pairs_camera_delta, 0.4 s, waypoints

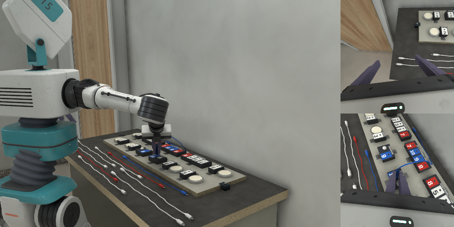R -64 176 1517, -3 67 74, 100 -4 7, 10. L -599 39 1869, 42 70 58, 73 12 -67, 128. Base. Camera 554, -3 -98 -21

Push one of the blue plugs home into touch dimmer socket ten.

R: position x=+1 y=+21 z=+1 rotation rx=+0.0 ry=+0.1 rz=+0.0 grip=-10 | L: position x=+0 y=+0 z=+0
